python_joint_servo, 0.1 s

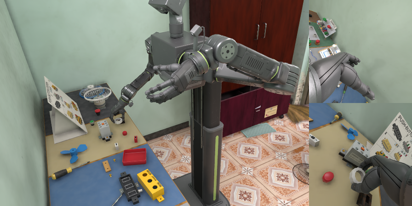R joints -25 45 -17 127 -2 -62 58, 339 -274 71, 0 -1 -100, 97 -22 0, 41, tips 13 13 104, 20 67 106, 4 67 105, -8 35 47, -19 35 43. L joints 93 124 -57 125 -71 52 -78, 354 437 615, 73 -65 -21, -57 -75 34, 81, tips 13 10 103, 18 -89 104, 3 -89 105, -11 -90 102, -24 -88 86. Torso joints 854. Base. Camera 572 1008 891, -31 -81 -49, -91 40 -9
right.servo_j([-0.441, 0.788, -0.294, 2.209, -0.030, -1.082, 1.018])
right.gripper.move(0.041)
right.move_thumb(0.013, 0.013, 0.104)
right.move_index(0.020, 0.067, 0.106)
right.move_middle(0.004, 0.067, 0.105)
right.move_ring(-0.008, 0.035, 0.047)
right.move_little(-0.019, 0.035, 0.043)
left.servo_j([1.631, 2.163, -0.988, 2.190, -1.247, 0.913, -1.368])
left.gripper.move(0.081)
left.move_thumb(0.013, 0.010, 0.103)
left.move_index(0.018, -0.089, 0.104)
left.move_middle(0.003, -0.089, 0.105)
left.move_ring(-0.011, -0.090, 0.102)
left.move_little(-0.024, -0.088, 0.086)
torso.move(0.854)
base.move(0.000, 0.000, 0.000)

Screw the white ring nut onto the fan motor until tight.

right.servo_j([-0.455, 0.972, -0.274, 2.247, 0.143, -0.947, 0.923])
right.gripper.move(0.027)
right.move_thumb(0.014, 0.046, 0.093)
right.move_index(0.019, 0.049, 0.102)
right.move_middle(0.005, 0.049, 0.100)
right.move_little(-0.018, 0.035, 0.043)
left.servo_j([1.631, 2.164, -0.989, 2.191, -1.248, 0.912, -1.369])
